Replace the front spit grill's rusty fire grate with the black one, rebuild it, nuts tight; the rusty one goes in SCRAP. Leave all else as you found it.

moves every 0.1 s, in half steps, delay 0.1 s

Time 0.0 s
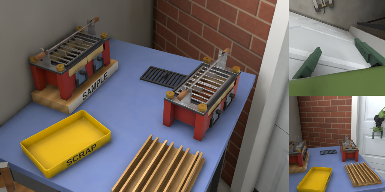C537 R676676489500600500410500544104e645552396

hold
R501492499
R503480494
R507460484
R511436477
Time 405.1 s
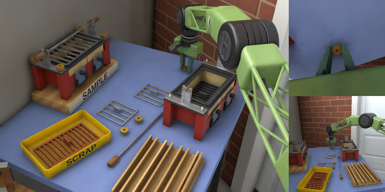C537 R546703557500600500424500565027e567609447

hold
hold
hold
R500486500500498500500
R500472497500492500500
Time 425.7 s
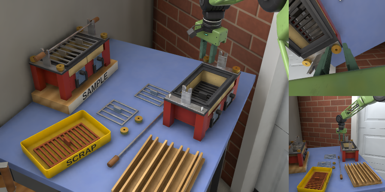C537 R560672527500600500429500571033e577560424

R500500500500420500500
R500500500500420500500
R500500500500420500500
R500498500500420500500
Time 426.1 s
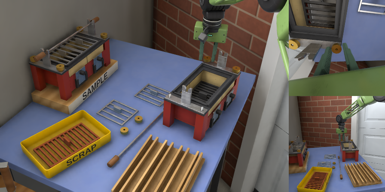C537 R560672527500600500403500524033e577560424

R500500500500420500500
R500502500500420500500
R500500500500420500500
R500500500500420500500
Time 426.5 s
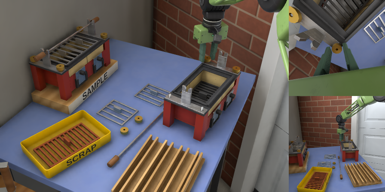C537 R560672527500600500407500464033e577560424

R500500500500418500500
R500500500500418500500
R500500500500420500500
R500500500500420500500
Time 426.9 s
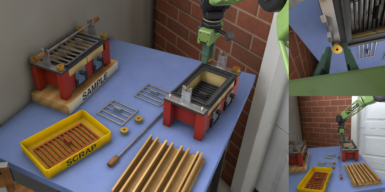C537 R560672527500600500452500412033e577560424

R500500500500420500500
R500500500500420500500
R500500500500420500500
R500500500500420500500
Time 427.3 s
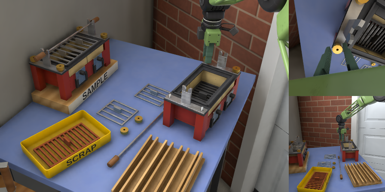C537 R560672527500600500504500400033e577560424

R500500500500420500500
R500500500500420500500
R500500500500420500500
R500498500500418500500
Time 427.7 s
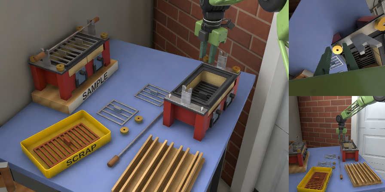C537 R560672527500600500567500426033e577560424

R500498500500418500500
R500500500500420500500
R500502500500434500500
R500500500500464500500
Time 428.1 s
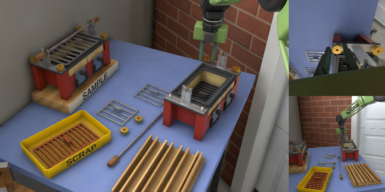C537 R560672527500600500596500471033e577559424

hold
hold
R500500500500500500467
hold
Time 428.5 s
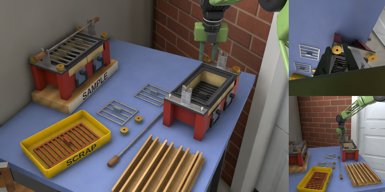C537 R560672527500600500600500495033e577559424

hold
R500500500
hold
hold
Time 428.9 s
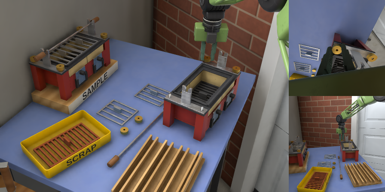C537 R560672527500600500600500495025e577559424

R500500500500514500500
R500500500500546500500
R500500500500570500500
R500500500500578500500
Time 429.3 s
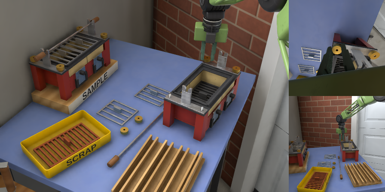C537 R560672527500600500598500479024e577559424

R500500500500580500500
R500500500500582500500
R499500501500580500500
R497500500500580500500
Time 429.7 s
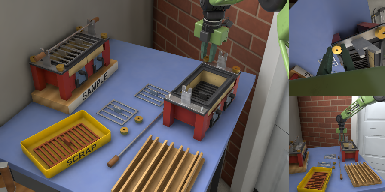C537 R561672527500600500568500426024e577559424

R499500501500580500500
R499500501500580500500
R499500501500582500500
R497500503500582500500
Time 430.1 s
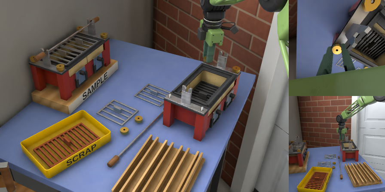C537 R561672527500600500513500401024e577559424

R497500503500580500500
R497500503500580500500
R497500503500580500500
R497500503500580500500
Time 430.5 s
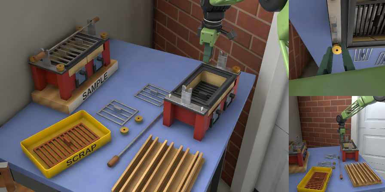C537 R561672526500600500453500412024e577559424

R499500504500580500500
R499500504501580501500
R497500506503582500500
R497500506501582499500
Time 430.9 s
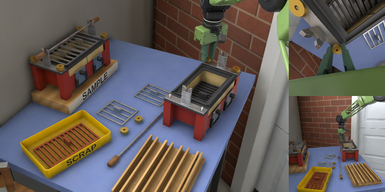C537 R560672526500600499411500455024e577559424

R499500504501580499500
R500500506503580500500
R500500506503580500500
R500500506503580500500
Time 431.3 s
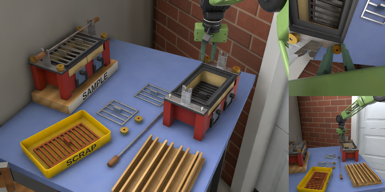C537 R560672526500600499400500508024e577560424

R500500506501580499500
R500500506501582499500
R502500504501582499500
R502500504501580499500
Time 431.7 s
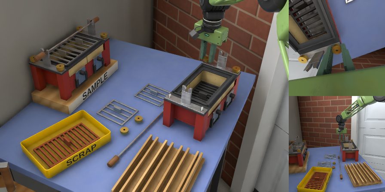C537 R560672526500600499429501570024e577560424

R502500504501580499500
R502500504501580499500
R503500503501580499500
R503500503501580499500
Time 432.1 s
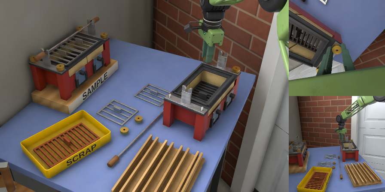C537 R560672527499600499482501598024e577560424

R503500503500580497500
R503500503500580497500
R503500503501582499500
R501500501501582499500
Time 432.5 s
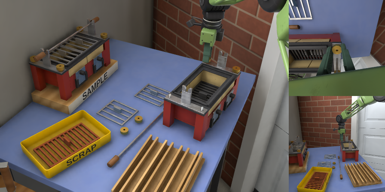C537 R560672527500600500542501591024e577560424

R501500501501580499500
R501500501500580500500
R503500500500562500500
R503500500500530497500
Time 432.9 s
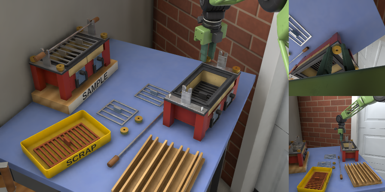C537 R560672527499600500587501549024e577560424

hold
R500500500500500500500
hold
hold
R501500501500498500510
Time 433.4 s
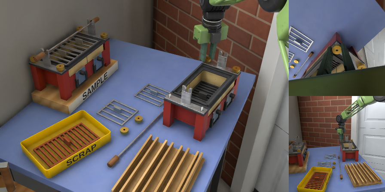C537 R560672527500600500593500537024e577560424

R500500500500500500509
R500500500500500500500
hold
R500500500500482500500
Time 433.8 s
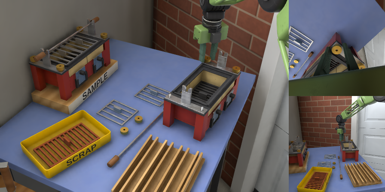C537 R560672527500600500593500537034e577560424

R500500500500448500500
R500500500500426500500
R500500500500420500500
R500500500500420500500
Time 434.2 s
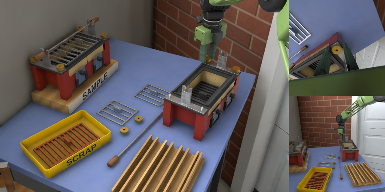C537 R560672527500600500575500566034e577560424

R500500500500420500500
R500500500500420500500
R500500500500420500500
R500500500500420500500
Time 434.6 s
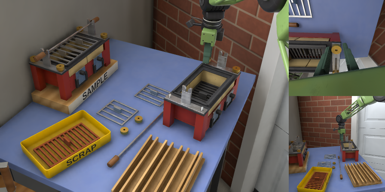C537 R560672527500600500531500595034e577560424

R500500500500420500500
R500500500500418500500
R500500500500418500500
R500500500499420501500
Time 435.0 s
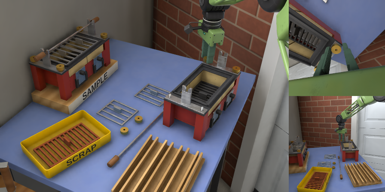C537 R560672527500600500463500593034e577560424

R500500500499420501500
R500500500500420500500
R500500500500420500500
R500500500500420500500
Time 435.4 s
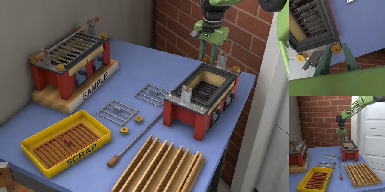C537 R560672527500600500416500554034e577560424

R500500500500420500500
R500498500500420500500
R500500500500420500500
R500502500500420500500
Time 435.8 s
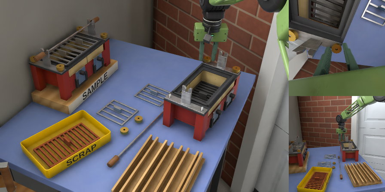C537 R560672527500600500400500503034e577560424

R500500500500418500500
R500500500500418500500
R500500500500420500500
R500500500500420500500
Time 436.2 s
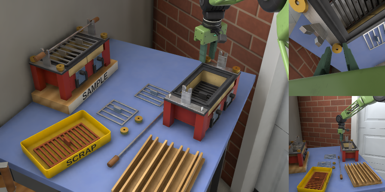C537 R560672527500600500422500438034e577560424

R500500500500420500500
R501500499500420500500
R500500500500420500500
R500500500500420500500
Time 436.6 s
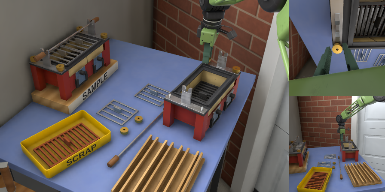C537 R560672527500600500472500404034e577560424

R500500500500420500500
R500500500500420500500
R500500500500420500500
R500500500500418500500
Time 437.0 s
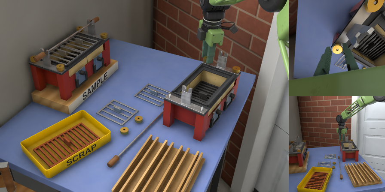C537 R560672527500600500532500405034e577560424

R500498500500418500500
R500500500500420500500
R500500500500420500500
R500500500500420500500
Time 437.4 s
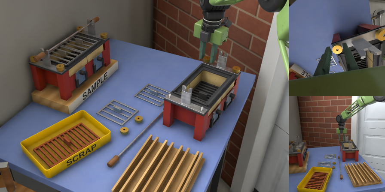C537 R560672527500600500581500442034e577560424

R500500500500420500500
R500500500500444500500
R500500500500478500500
hold
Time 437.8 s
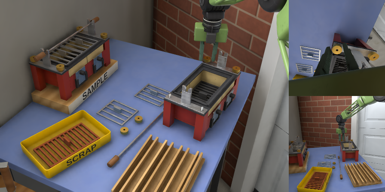C537 R560672527500600500599500490034e577560424

R500500500500500500466
hold
hold
hold
